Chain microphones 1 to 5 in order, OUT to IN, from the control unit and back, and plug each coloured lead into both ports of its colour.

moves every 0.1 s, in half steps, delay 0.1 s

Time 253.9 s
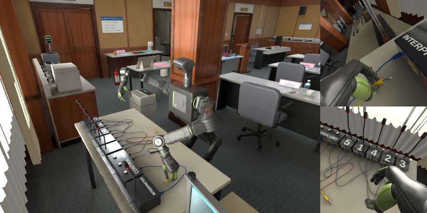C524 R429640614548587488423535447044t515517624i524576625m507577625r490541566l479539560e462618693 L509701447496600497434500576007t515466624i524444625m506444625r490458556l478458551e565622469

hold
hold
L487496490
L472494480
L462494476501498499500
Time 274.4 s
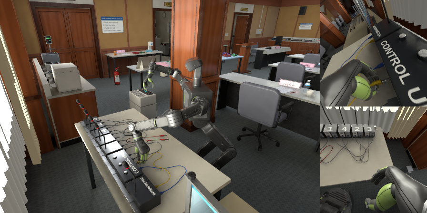C524 R474640676535587466407535493044t515517624i524576625m507577625r490541566l479539560e541618727 L465700485489599492434498575008t514464624i524442625m506441625r490457556l478458551e518623482

L523498514e510488493
L534498520
L532496521
L525496514
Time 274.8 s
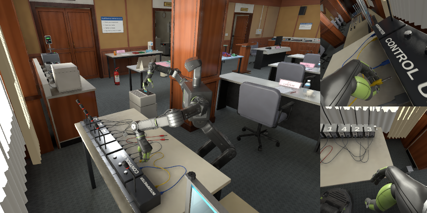C524 R473640675535587466407535493044t515517624i524576625m507577625r490541566l479539560e541618727 L470700489488599492434498575008t515465624i524442625m506442625r490457556l478458551e520621481

L513498507
L504500501
hold
Li497511496
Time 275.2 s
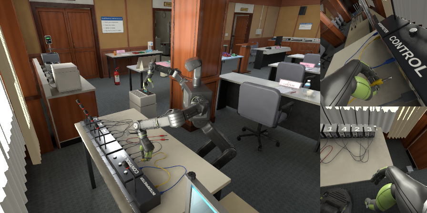C524 R473640676535587466407535493044t515517624i524576625m507577625r490541566l479539560e541618727 L472700490488599492434498575008t515465624i524442625m506442625r490457556l478458551e521621480

L501498499
L492498491503500494500
L479498484506500492500
L473500481504500493500
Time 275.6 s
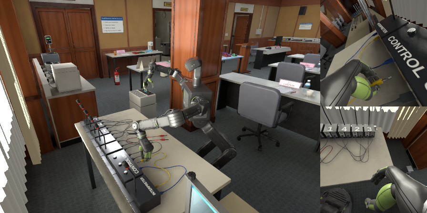C524 R473640676535587466407535493044t515517624i524576625m507577625r490541566l479539560e541618727 L470700489491599494434499575008t515465624i523442625m506442625r490457556l478458551e520622481

L476500481
L483498486501500499500
L489496491
L492498494
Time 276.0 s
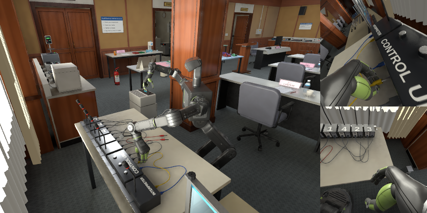C524 R473640676535587466407535493044t515517624i524576625m507577625r490541566l479539560e541618727 L466700486494600495434499575008t516465624i523442625m506442625r490457556l478458551e518622483

L494498494
L494498494
L494498494
L496498496
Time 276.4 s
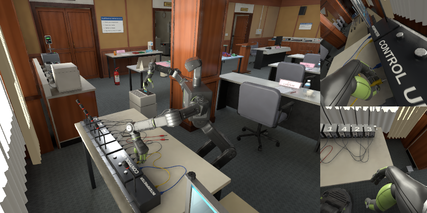C524 R473640676535587466407535493044t515517624i524576625m507577625r490541566l479539560e542618727 L464700485493600495434499575008t516465624i523442625m506442625r490457556l478458551e517622484

hold
hold
L496498496t503480492i498513494m500508496
L489498491t505465482i496521490m499515492r500501501l501500501
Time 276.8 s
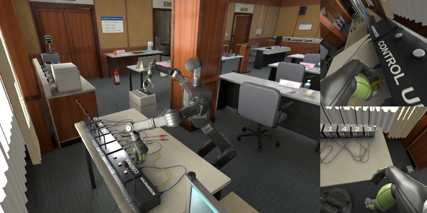C524 R473640676535587466407535493044t515517624i524576625m507577625r490541566l479539560e541618727 L463700485493600495434499575008t516465624i523442625m506442625r490457556l478458551e516623484

L485498490t507455472i495527486m499521488
L480498489t508455472i493527486
L479498490t507454470i491524488m500522486r500499499l500500499
L479498487i494526487
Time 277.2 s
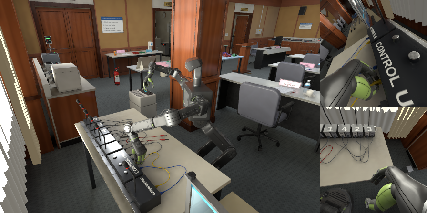C524 R474640676535587466407535493044t515517624i524576625m507577625r490541566l479539560e541618727 L461700483494600496434499575006t514463623i524442625m505442625r490458557l479458552e515623485

L476498484
L472498483499500504500
L469498483
L473498484
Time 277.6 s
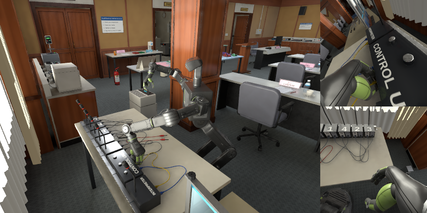C524 R474640676535587466407535493044t515517624i524576625m507577625r490541566l479539560e541618727 L459701482495600496433500574006t513462623i523441626m504441625r490457556l478458551e513625487

L476498487
L477498489
L490496493
L503496500
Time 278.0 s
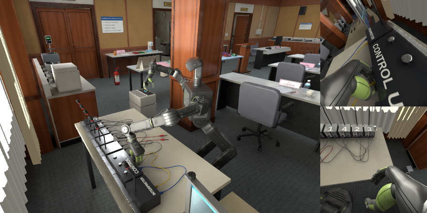C524 R474640676535587466406535493044t515517624i524576625m507577625r490541566l479539560e541618727 L459701482495600496433500574006t513462623i523441626m504441625r490457556l478458551e512625488

L507496501
L510496504
hold
Lt508455471i494528486m499525486
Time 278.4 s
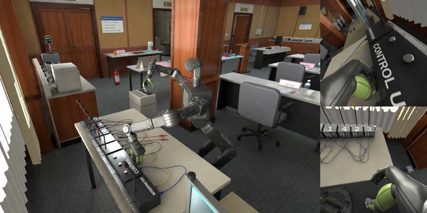C524 R473640675535587466407535493044t515517624i524576625m507577625r490541566l479539560e541618727 L459700482493600495434499575006t514462623i524441626m505442625r490457556l478458551e514624486

hold
L506496503
Lt507455472i493527487
L501498501t504467483i495517492m499515491r500501502l500501501
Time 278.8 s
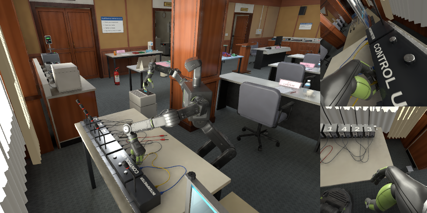C524 R473640675535587466407535493044t515517624i524576625m507577625r490541566l479539560e542618727 L459700482493600495434499575005t516463623i526442626m506442625r490457556l478458551e514624485

L500498500t501495497i498499498m500496498r500501504l501501503
L500498500t499518501i500485500m500483500r500503507l501503506
L501494499t499522501i501482500m500482500r500502507l501502507
L510474504t499521501i499484500m500485501r500501505
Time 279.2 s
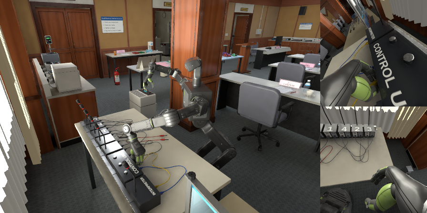C524 R473640676535587466407535493044t515517624i524576625m507577625r490541566l479539560e542618728 L459700482493600495434499575023t515470624i525433625m507432625r490459562l479461556e514624486

L520454514500496500500t500508500i498494500m500495500
L531446531500478500500r500500502l500500501
L536448548501456499500t500499500i500501500m500501500
L538464558501438499500
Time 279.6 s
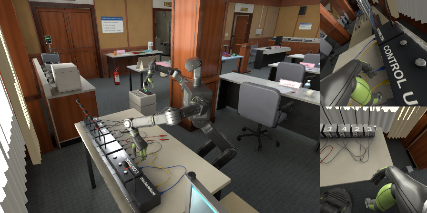C524 R473640675535587466407535493044t515517624i524576625m507577625r490541566l479539560e542618727 L464691487493600494426499567046t515484624i523423626m507423625r490460566l479461559e516620484

L538484567501428499500e487500513
L536496568501424499500e491504508
L536498568501424499500e494508503
L539500568501424499500e503510494
